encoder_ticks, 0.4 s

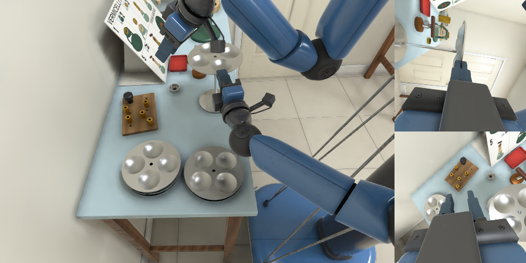R joints -5 5 132 -16 -103 26, 513 -240 1107, 55 -23 -81, -48 -88 -8, 33. L joints -45 2 81 103 -36 -15, 374 -256 1011, 18 -98 4, -1 4 100, 2. Torso joints 777. Base. Camera 414 275 1442, 5 -61 -79, -100 0 -6
1994,2102,3547,1865,877,2349,33,1538,2067,2973,3225,1638,1877,2,777,0,0,2048

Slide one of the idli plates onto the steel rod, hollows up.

1993,2102,3547,1865,877,2349,33,1537,2075,2930,3283,1627,1813,0,777,0,0,2048
